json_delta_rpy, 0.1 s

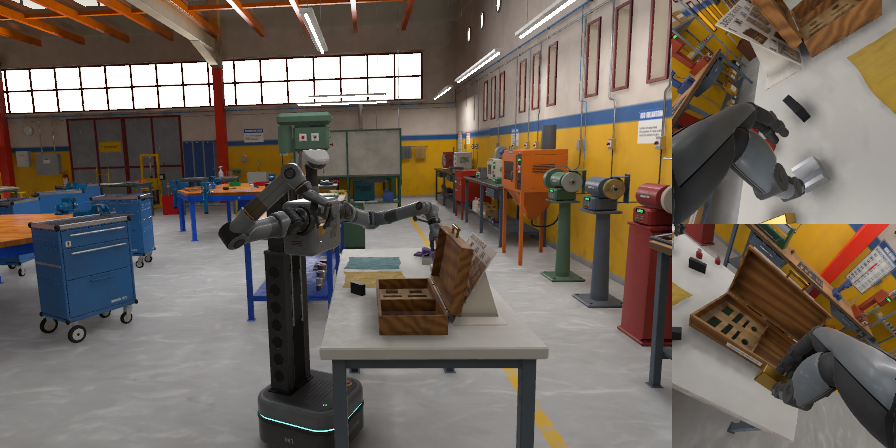R 330 -416 1156, 1 0 -100, 94 34 0, 8, tips 17 33 123, 24 58 125, 6 58 125, -14 43 56. L 526 400 912, -2 3 -100, -67 74 3, 65, tips 17 -6 123, 27 -87 125, 6 -87 124, -13 -40 66. Base. Camera 1220 -2008 1429, -46 88 -15, 89 46 -3

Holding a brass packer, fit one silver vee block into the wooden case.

{"right": {"grip": 0.00}, "left": {"position": {"x": -0.1, "y": 2.5, "z": -4.0}, "rotation": {"roll": -0.1, "pitch": 0.0, "yaw": -0.6}}}
